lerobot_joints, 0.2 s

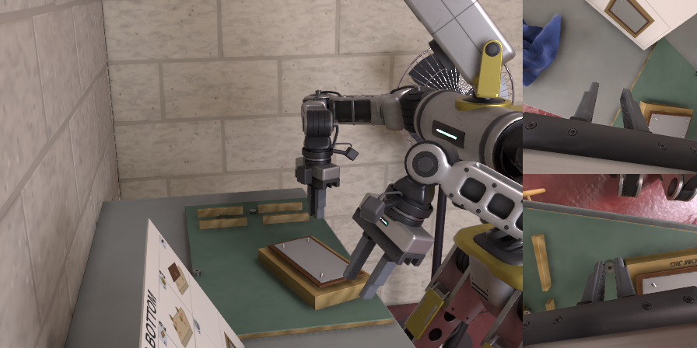R joints 76 59 -77 134 -95 96 -122, 315 -194 85, 1 1 -100, -29 96 0, 15. L joints 44 73 -27 128 -99 89 63, 404 281 165, 39 -17 -90, 23 -93 28, 33. Torso joints 349. Base. Camera 718 1004 585, -21 -93 -31, -97 23 -2
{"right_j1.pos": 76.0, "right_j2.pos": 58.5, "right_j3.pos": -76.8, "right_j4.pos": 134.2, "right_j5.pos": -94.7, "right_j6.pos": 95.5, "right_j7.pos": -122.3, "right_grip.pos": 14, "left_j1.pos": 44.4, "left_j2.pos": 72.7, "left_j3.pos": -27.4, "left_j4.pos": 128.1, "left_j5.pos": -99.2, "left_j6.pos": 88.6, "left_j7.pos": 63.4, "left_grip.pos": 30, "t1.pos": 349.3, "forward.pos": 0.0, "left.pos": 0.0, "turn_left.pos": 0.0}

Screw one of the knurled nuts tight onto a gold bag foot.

{"right_j1.pos": 77.9, "right_j2.pos": 54.1, "right_j3.pos": -76.0, "right_j4.pos": 131.7, "right_j5.pos": -92.8, "right_j6.pos": 97.4, "right_j7.pos": -128.7, "right_grip.pos": 0, "left_j1.pos": 44.4, "left_j2.pos": 72.7, "left_j3.pos": -27.4, "left_j4.pos": 128.1, "left_j5.pos": -99.1, "left_j6.pos": 88.6, "left_j7.pos": 63.4, "left_grip.pos": 30, "t1.pos": 349.2, "forward.pos": 0.0, "left.pos": 0.0, "turn_left.pos": 0.0}
